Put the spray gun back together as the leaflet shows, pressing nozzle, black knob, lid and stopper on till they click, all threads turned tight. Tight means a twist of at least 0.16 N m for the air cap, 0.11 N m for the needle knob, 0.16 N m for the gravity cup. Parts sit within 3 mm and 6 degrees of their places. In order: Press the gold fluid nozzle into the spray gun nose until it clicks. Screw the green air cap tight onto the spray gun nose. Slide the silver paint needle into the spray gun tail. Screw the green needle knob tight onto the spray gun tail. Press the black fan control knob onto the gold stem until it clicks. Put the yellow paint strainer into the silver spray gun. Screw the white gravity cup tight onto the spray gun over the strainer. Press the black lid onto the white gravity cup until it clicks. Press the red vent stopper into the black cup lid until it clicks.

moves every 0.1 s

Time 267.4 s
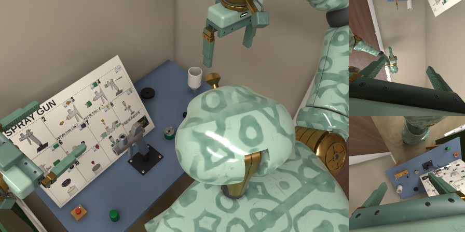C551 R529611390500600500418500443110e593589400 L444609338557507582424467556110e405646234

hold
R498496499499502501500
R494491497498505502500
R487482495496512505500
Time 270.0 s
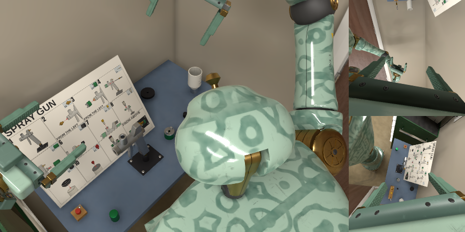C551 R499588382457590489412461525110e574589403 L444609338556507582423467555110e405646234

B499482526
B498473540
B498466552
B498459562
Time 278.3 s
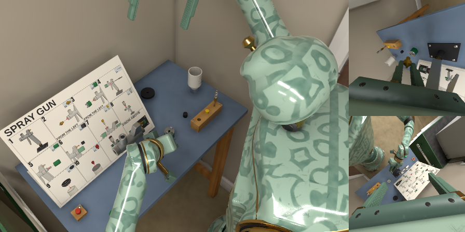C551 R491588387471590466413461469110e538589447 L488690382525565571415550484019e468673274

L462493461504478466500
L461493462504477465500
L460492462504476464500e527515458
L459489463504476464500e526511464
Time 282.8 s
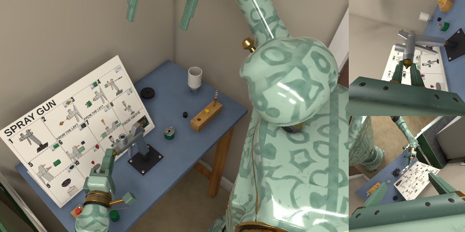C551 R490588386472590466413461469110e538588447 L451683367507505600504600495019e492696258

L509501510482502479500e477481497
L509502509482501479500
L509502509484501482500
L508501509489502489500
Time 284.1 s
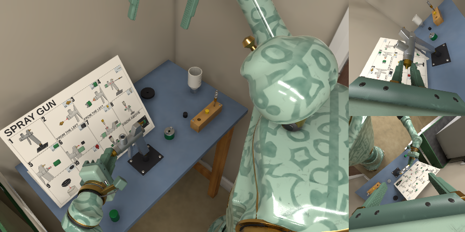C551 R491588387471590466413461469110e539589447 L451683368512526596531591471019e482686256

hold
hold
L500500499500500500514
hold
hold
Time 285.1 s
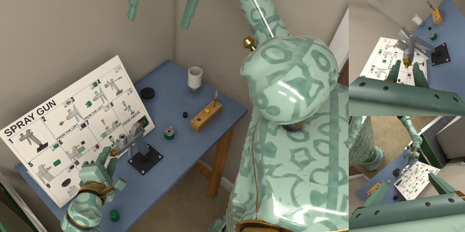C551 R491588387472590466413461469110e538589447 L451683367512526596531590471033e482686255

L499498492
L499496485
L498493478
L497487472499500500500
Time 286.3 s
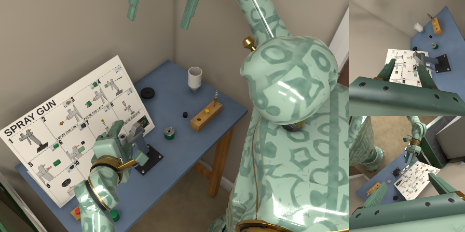C551 R491588387472590466413461469110e538589447 L464657367509535593525590464060e471671256

L536481537494508513500
L538486538494510515500
L538493538493512518500
L538502537493514521500
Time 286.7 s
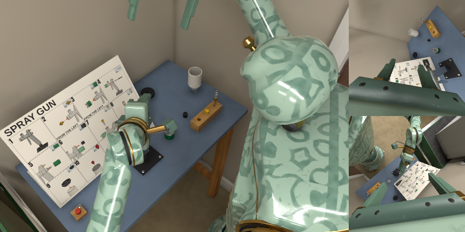C551 R491588387472590466413461469110e538588447 L481650385513548587497588452060e462660276

L538511536493516524500
L535523532493519527500
L530534528492521529500
L521544522493522530500
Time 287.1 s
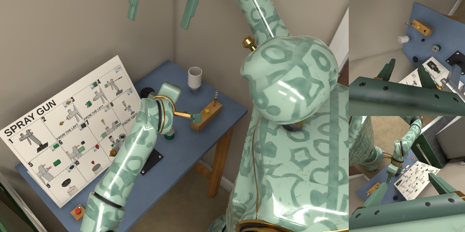C551 R491588387472590466413461469110e538588447 L495659399513562577453573450060e460650295

L513551516493521530500
L505556509494520528500
L499557505494519527500
L493557502494518525500
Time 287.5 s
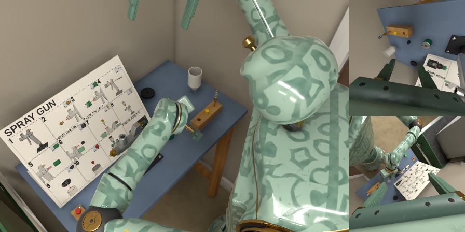C551 R491588387472590466413461469110e538589447 L498682405506573568416540464060e462648304

L490555500495516524500
L487553499496514521500
L487549499496512519500e504506508
L490536501497508514500
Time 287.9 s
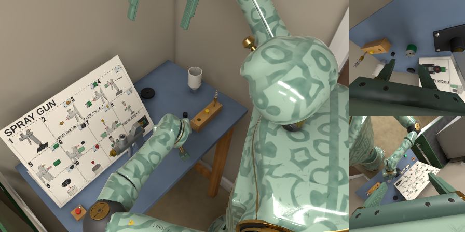C551 R491588387472590466413461469110e538589447 L493704405496578562402509482060e464651307

L494522502498505509500
L498510501499503504500
L500503500
L500500500
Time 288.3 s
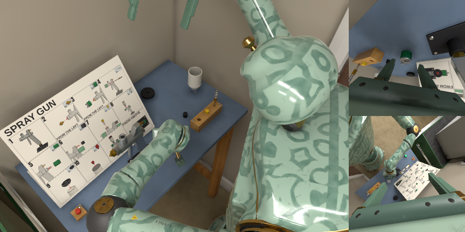C551 R491588387472590466413461469110e538589447 L491710406492579561401500487060e464652309

hold
hold
L501502502
L501507505
L501514509
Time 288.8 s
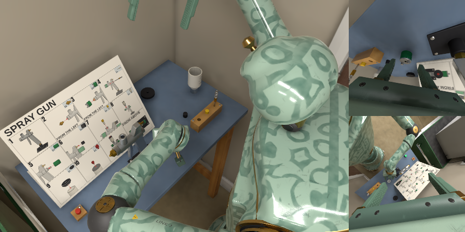C551 R491588387472590466413461469110e538589447 L491712407492579561401500487060e465653310

L501518513
L501518514
L500516512
L499510508
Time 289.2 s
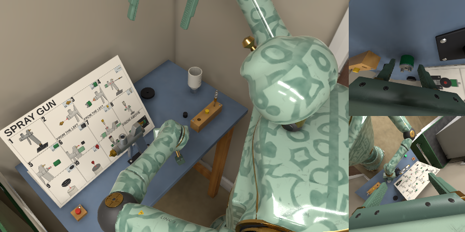C551 R491588387472590466413461469110e538589447 L492719412492579561401500487060e469658314

L500505504
hold
hold
hold
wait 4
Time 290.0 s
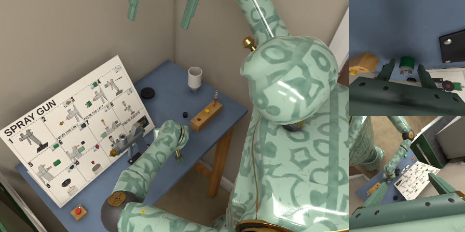C551 R491588387472590466413461469110e538589447 L491721413492579561401500487060e469659315

L500499499500500500460
L500499499500500500460
L501499500500500500460
L501500500500500500490
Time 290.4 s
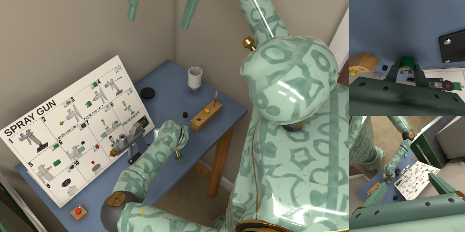C551 R491588387472590466413461469110e538589447 L491721413492579561401501487037e469659315

L500498500500500500490
L500494499500500501490
L501486499
L502475499500499500500
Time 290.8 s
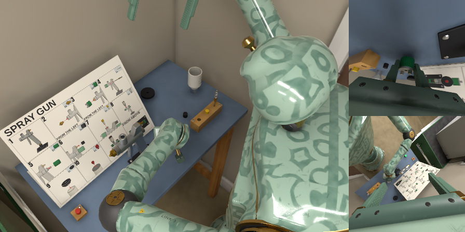C551 R491588387472590466413461469110e538589447 L491718413492579561401500487037e469657315

L506465498
L513458495499499500500e495470504
L520455490499498500500e495466504
L523454485499497500500
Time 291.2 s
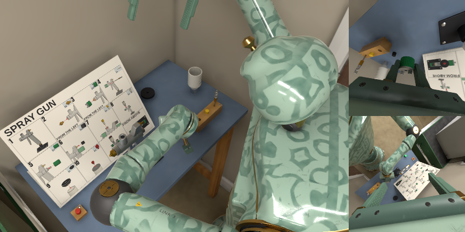C551 R491588387472590466413461469110e538589447 L498699410491579560401500484037e466646316

L521456477499493496500
L515459469499487489500
L505464461498481482500
L494470456498477477500
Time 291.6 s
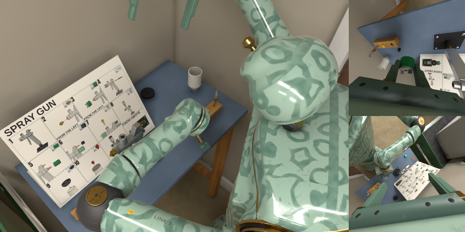C551 R491588387471590466413461469110e538589447 L502683397493582557408517464037e463638310

L485477454499475475500
L477482455500475475500
L471486457500476474500
L467489459500476473500
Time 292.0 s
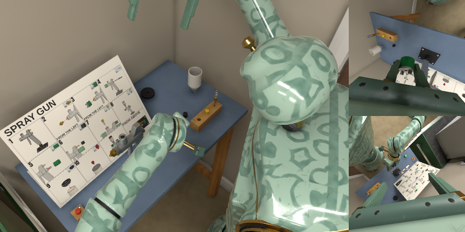C551 R491588387471590466413461469110e538589447 L492675378504582557438547437037e458643287

L464492462500476472500
L462493464500476471500
L459493467501475469500
L457494470501474468500
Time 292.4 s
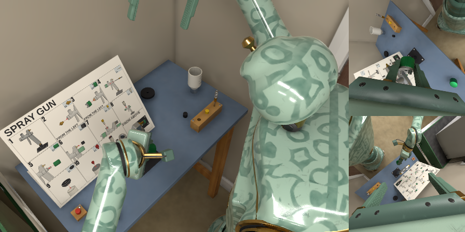C551 R491588387471590466413461469110e538589447 L476672363517577562488564424037e461652263

L455495474501474467500
L454496477501475466500
L454496483501476466500
L455497490500478466500
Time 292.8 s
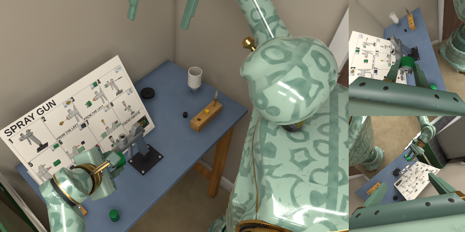C551 R491588387471590466413461469110e538589447 L456671354529564572546557431037e467658252

L466499499500483472500
L483501508500490481500
L496502510500495490500
L501501506
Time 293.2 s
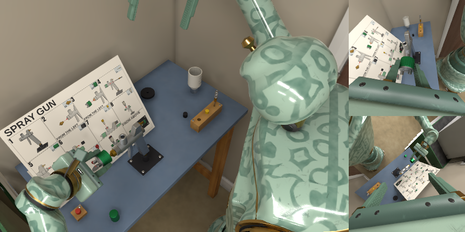C551 R491588387472590466413461469110e538589447 L449671356534555576567542439037e466661255

hold
hold
L500499500
L500500501
